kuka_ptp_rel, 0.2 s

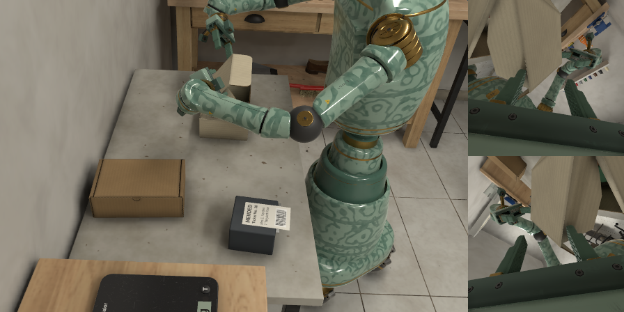R joints 60 46 -58 89 153 -75 70, 491 -106 196, -11 94 -32, -57 -32 -76, 65. L joints 62 30 -47 67 158 -108 79, 516 101 196, -32 -89 -33, 47 -45 76, 64. Torso joints 318. Base. Camera 555 1323 911, -6 -78 -63, -100 5 5

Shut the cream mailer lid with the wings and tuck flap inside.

R: PTP_REL {A1 0.22, A2 -0.49, A3 -0.16, A4 -0.38, A5 -0.01, A6 -0.36, A7 0.06}
R: GRIP(64.1)
L: PTP_REL {A1 -0.28, A2 -0.73, A3 0.80, A4 -0.37, A5 -0.45, A6 -0.97, A7 0.50}
L: GRIP(63.6)
